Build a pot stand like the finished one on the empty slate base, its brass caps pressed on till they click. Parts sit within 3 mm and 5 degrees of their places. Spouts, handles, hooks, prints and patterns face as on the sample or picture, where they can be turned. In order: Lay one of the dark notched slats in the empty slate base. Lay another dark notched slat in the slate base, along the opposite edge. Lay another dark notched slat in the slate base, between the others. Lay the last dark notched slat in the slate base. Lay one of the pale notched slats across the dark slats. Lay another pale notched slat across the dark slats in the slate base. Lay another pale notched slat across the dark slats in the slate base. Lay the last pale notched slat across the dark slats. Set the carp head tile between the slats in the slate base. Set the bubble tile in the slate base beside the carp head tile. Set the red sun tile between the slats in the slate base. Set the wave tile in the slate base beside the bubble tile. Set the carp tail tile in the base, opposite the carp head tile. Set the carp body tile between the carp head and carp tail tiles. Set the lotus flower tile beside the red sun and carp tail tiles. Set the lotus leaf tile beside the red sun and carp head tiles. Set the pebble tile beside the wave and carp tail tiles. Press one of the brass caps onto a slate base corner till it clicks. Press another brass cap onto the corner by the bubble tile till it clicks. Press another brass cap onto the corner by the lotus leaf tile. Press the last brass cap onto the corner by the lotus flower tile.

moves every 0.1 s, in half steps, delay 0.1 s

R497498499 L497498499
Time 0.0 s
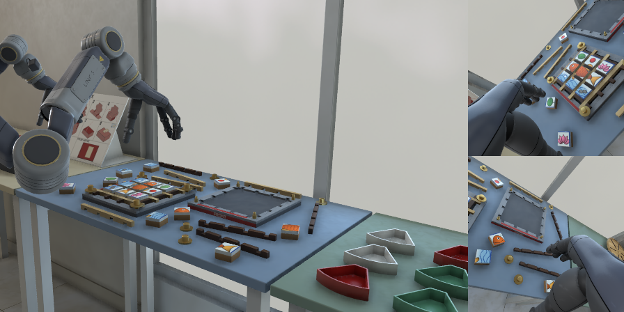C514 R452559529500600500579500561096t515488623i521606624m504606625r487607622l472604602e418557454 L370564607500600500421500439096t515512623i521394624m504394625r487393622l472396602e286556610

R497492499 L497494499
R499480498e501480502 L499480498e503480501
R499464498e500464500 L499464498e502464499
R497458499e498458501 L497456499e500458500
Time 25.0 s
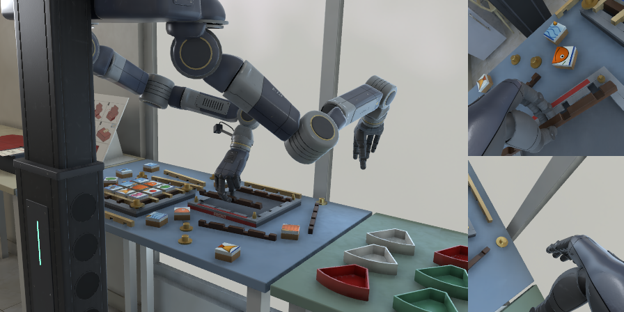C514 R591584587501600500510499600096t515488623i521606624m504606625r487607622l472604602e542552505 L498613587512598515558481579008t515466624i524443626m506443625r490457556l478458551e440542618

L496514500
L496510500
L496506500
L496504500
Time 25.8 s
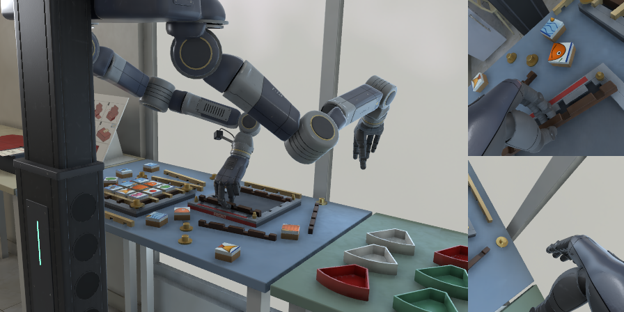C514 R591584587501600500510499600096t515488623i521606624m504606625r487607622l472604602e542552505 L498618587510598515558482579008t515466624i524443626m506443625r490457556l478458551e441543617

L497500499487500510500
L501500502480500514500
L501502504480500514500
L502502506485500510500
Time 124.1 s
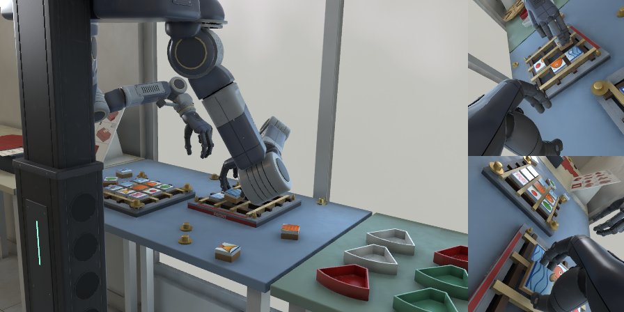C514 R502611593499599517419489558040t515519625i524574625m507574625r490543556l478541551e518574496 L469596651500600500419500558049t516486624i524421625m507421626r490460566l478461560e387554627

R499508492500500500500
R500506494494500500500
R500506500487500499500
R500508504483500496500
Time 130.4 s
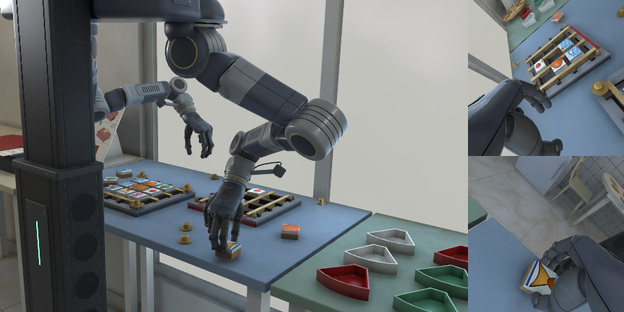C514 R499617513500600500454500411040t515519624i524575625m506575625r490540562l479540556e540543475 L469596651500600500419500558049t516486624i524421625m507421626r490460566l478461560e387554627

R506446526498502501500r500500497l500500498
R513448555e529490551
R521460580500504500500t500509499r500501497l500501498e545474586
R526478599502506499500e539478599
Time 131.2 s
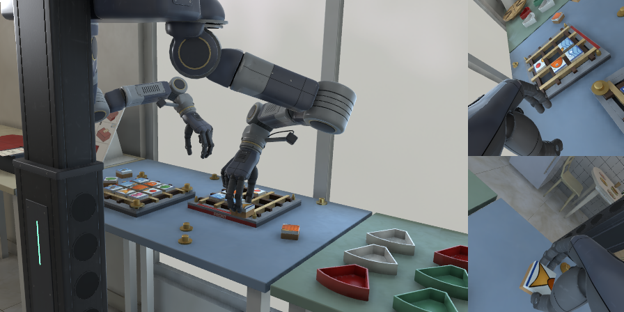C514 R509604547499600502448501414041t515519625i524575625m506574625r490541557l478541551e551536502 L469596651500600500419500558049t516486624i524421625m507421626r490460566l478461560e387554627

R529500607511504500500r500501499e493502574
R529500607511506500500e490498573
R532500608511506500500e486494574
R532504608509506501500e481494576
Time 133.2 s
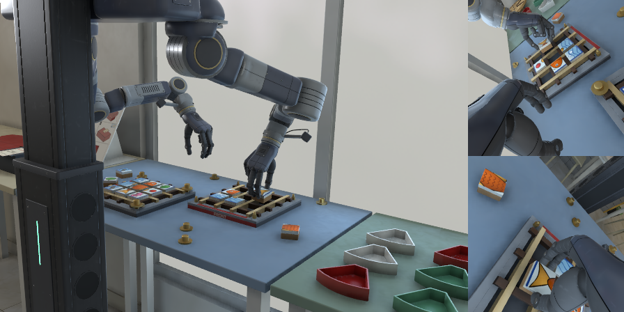C514 R522611596498599516442512420041t515519625i524575625m506574625r490542556l478542551e542536539 L469596651500600500419500558049t516486624i524421625m507421626r490460566l478461560e387554627

R500508489
R502506493494500500500
R500506500487500499500
R498508505483500496500
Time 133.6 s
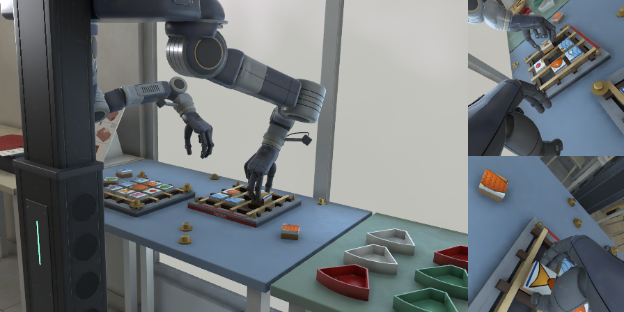C514 R522613595498599513442509419040t515519625i524574625m506574625r490542556l478542551e542537540 L469596651500600500419500558049t516486624i524421625m507421626r490460566l478461560e387554627

R498510505485500495500
R497510503488500498500
R498508501491500499500
R498504501
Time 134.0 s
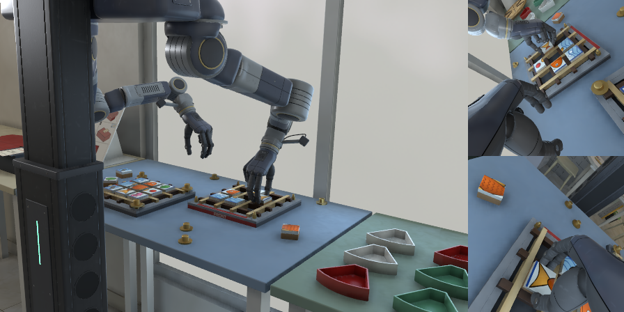C514 R522616596500600502442501419040t515519625i524574625m506574625r490542556l478542551e536537548 L469596651500600500419500558049t516486624i524421625m507421626r490460566l478461560e387554627

hold
hold
hold
Rt501505500i500498500m500498500
R499494498t500499500i500499500m500499500
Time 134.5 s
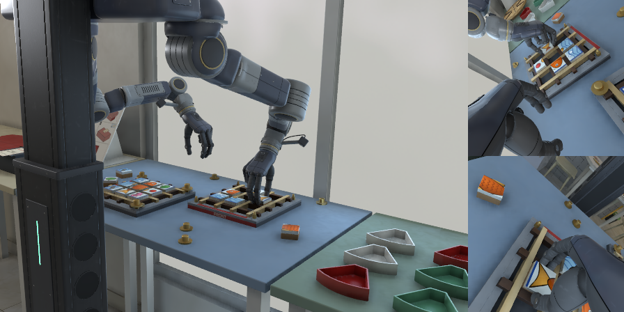C514 R522616596500600501442501419041t515519625i524574625m506574625r490542556l478542551e535538550 L469596651500600500419500558049t516486624i524421625m507421626r490460566l478461560e387554627

R499488498t500499500i500502500m500501500
R501480497t500497500i500503500m500503500
R500470496500506500500t500497500i500504500m500504500
R500466494500516500500i500502500r500500501l500500501
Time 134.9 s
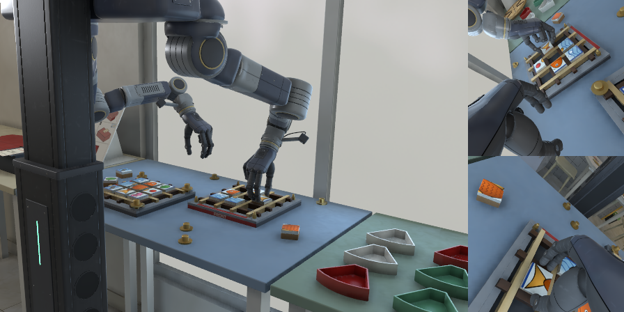C514 R522612596500600501440501420047t515516625i524578625m507577626r490542556l478542551e537536548 L469596651500600500419500558049t516486624i524421625m507421626r490460566l478461560e387554627

R503474490500536500500r500500503l500499503e522492474
R505482485500554500500r500499504l501497504e528500457
R506488483500566500500r500498507l500499504e530512441
R505494481501574502500t500501500r500499505l500499502e530520428
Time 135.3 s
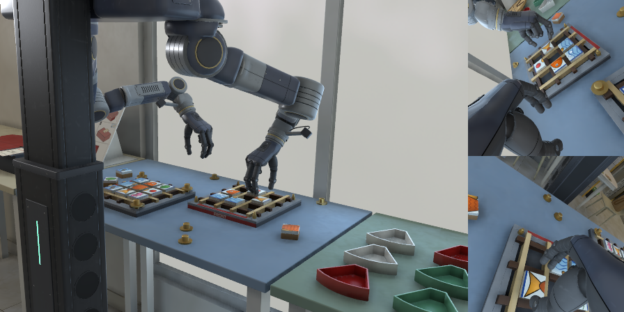C514 R523608594501600500415501447049t515514625i524578625m507579626r490541561l478540555e543536538 L469596651500600500419500558049t516486624i524421625m507421626r490460566l478461560e387554627

R505496481501576502500l500500502
R505496481500576500500r500500502
R505498481500576500500r500500502l501500502e512524409
R505500481500576500500r500500502e505522408
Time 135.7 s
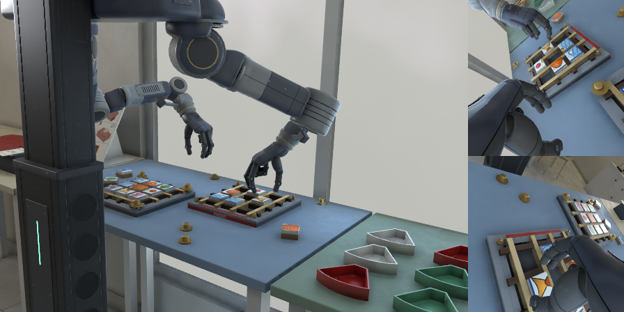C514 R524607590501600500400501497049t515515625i524578625m507579626r490540564l478539556e547541523 L469596651500600500419500558049t516486624i524421625m507421626r490460566l478461560e387554627

R505500479501576502500l500500502e497522406
R505498479501576502500l500500502
R506498478500576500500
R506500478500576500500
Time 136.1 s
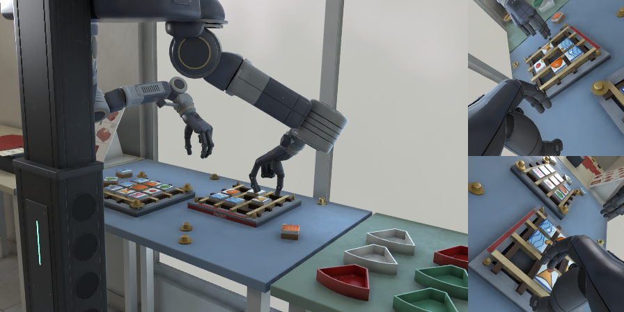C514 R526607585500600500419500559049t515515625i524578625m507579626r490540566l479539559e545547497 L469596651500600500419500558049t516486624i524421625m507421626r490460566l478461560e387554627

R506500478500578500500e475512420
R504498477500578500500
R504498477500576500500
R506500476500576500500
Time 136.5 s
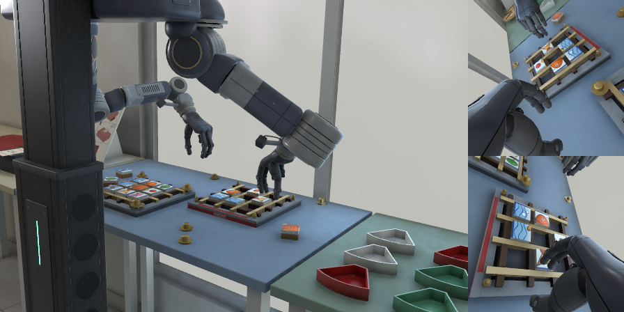C514 R527607581501600500460500591049t515515625i524578625m507579626r490540566l479539559e540549483 L469596651500600500419500558049t516486624i524421625m507421626r490460566l478461560e387554627

R507500474500576500500
R507500474500576500500
R509500475500576500500
R511500472500578500500
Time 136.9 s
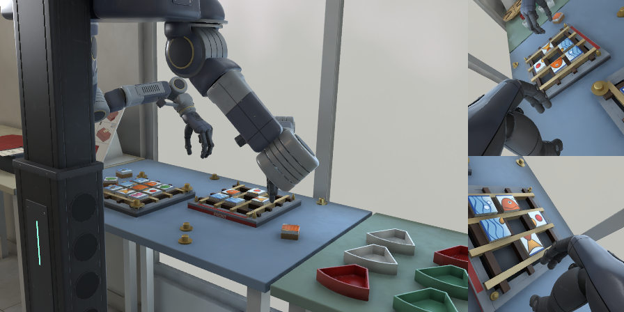C514 R529607576500600500517500599049t515515625i524578625m507579626r490540566l479539559e527557472 L469596651500600500419500558049t516486624i524421625m507421626r490460566l478461560e387554627

R510498470497578499500e445540502
R512498470497578499500e492510507
R513502467497576499500e516498513
R513502463500576500500e502512521
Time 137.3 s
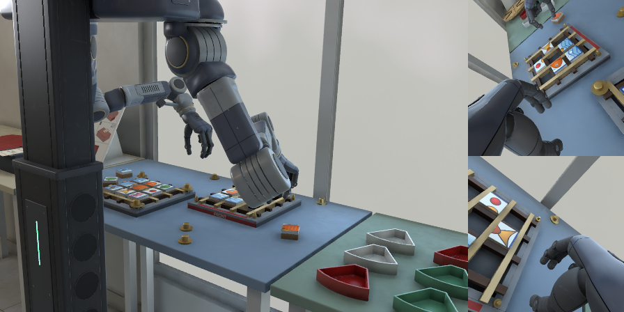C514 R531607570500600500569500572049t515515625i524578625m507579626r490540566l479539559e515566471 L469596651500600500419500558049t516486624i524421625m507421626r490460566l478461560e387554627

R514500460500576500500e493520526
R515500456498578501500e478528532
R518502448497576499500e460534531
R520504441497572499500e459530522
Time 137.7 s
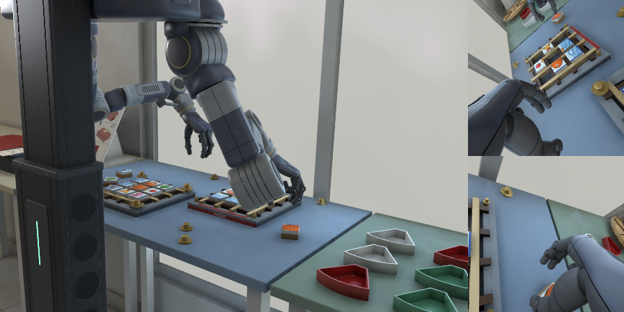C514 R535607559500600501599500514049t515515625i524578625m507579626r490540566l479539559e510571477 L469596651500600500419500558049t516486624i524421625m507421626r490460566l478461560e387554627

R519506439498558501500e486508503
R518510443498542501500e516486487
R514518460498522501500e524482484
R505522481498508501500e517488489
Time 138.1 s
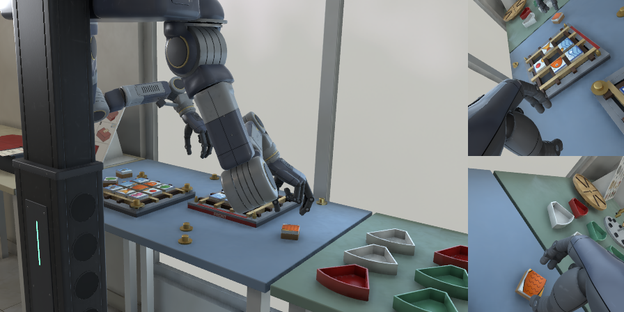C514 R539608549500600501598500482049t515515625i524578625m507579626r490540566l479539559e510571476 L469596651500600500419500558049t516486624i524421625m507421626r490460566l478461560e387554627

R501514491e509494496
hold
R497500499
hold
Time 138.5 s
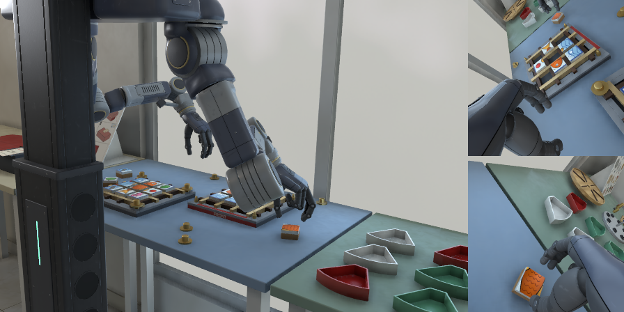C514 R540611547500600500598500480049t515515625i524578625m507579626r490540566l479539559e512569474 L469596651500600500419500558049t516486624i524421625m507421626r490460566l478461560e387554627

hold
hold
R499506498e506496500
R499514498e513492499
R499520498e515490500
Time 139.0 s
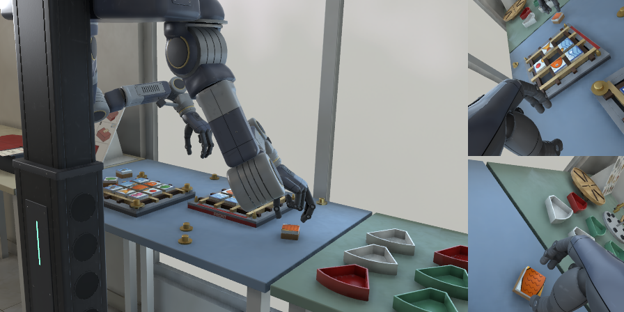C514 R539612547500600500598500481049t515515625i524578625m507579626r490540566l479539559e513569474 L469596651500600500419500558049t516486624i524421625m507421626r490460566l478461560e387554627

R499524498e514492499
R497524499e509496501
R497522499
R499516498
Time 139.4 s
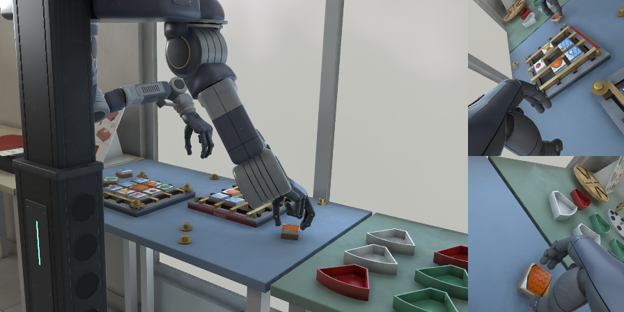C514 R539618548500600500598500481049t515515625i524578625m507579626r490540566l479539559e516567474 L469596651500600500419500558049t516486624i524421625m507421626r490460566l478461560e387554627

R499510498
R499504498
hold
hold
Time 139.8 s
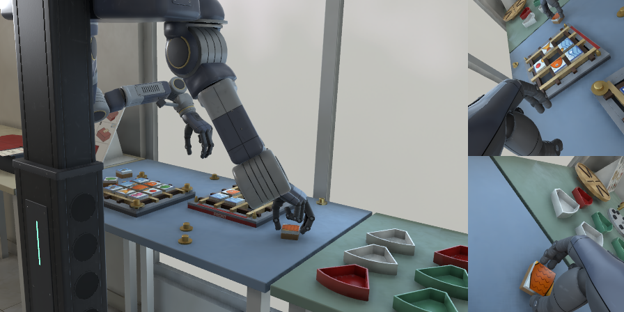C514 R540620547500600500598500481049t515515625i524578625m507579626r490540566l479539559e515567474 L469596651500600500419500558049t516486624i524421625m507421626r490460566l478461560e387554627

Rt500506500i500495500m500494500
hold
Ri500495500m500494500
Rt500502499i499499500m500499499
Rt501507499i499498500m500497499r500500499l500500499
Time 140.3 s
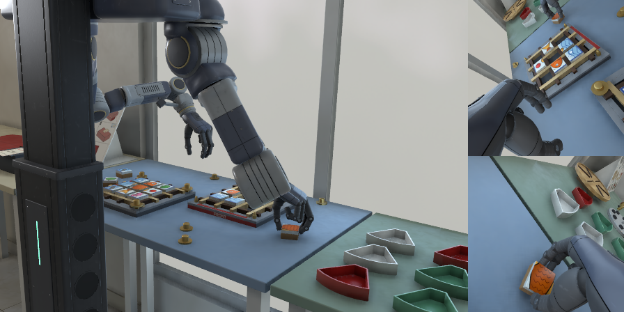C514 R540620547500600500598500481042t515518625i524574625m507574626r490540566l479539559e515567474 L469596651500600500419500558049t516486624i524421625m507421626r490460566l478461560e387554627

Rt501511498i499497499m500496498r500500497l501500497
R499494498i500496499
R499486498i500495499m500495498r500500497l501501497
R498470501m500495499r500500497l500500498
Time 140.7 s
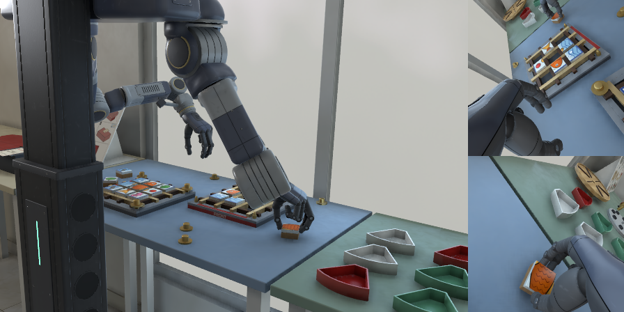C514 R540619547500600500598500481041t515519624i524575625m507575625r490540563l479540557e515567474 L469596651500600500419500558049t516486624i524421625m507421626r490460566l478461560e387554627

R497452503r500500497l500500498
R490444513500496500500r500500497l500500498
R483444528500492500500
R473458547500482500500r500501497l500501498
